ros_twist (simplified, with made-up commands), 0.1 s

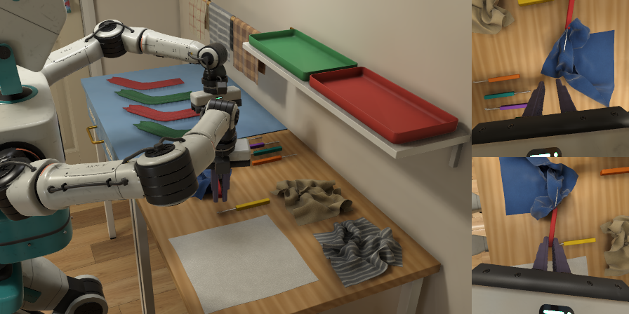R 482 -135 828, 7 25 -97, 96 -27 0, 10. L 560 67 839, 0 -14 -99, -100 0 0, 28. Base. Camera 96 -1138 1554, 34 80 -50, 92 -39 0

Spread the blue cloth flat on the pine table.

right_twist: {linear: {x: 0.000, y: 0.000, z: 0.000}, angular: {x: 0.00, y: 0.00, z: 0.00}}
right_gripper: {position: 0.000}
left_twist: {linear: {x: 0.004, y: -0.063, z: -0.036}, angular: {x: 0.25, y: -0.01, z: 0.00}}
left_gripper: {position: 0.028}
cmd_vel: {linear: {x: 0.000, y: 0.000}, angular: {z: 0.00}}
